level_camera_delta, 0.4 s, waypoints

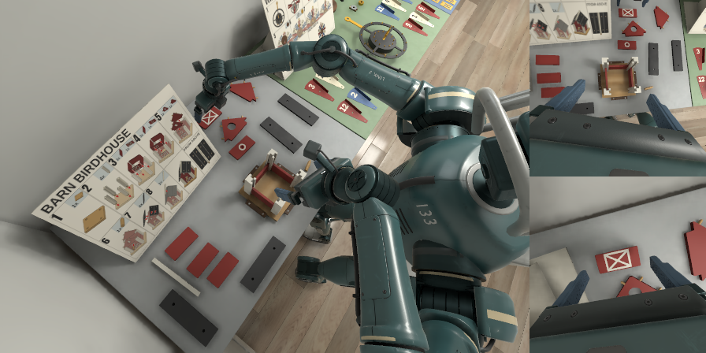R -117 752 552, -20 97 16, 60 0 80, 108. L 135 528 212, -31 86 41, 80 0 61, 110. Base. Camera 819, 9 92 37, 99 -10 0

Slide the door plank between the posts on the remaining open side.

R494551502500500501500 L500500500 B500500500
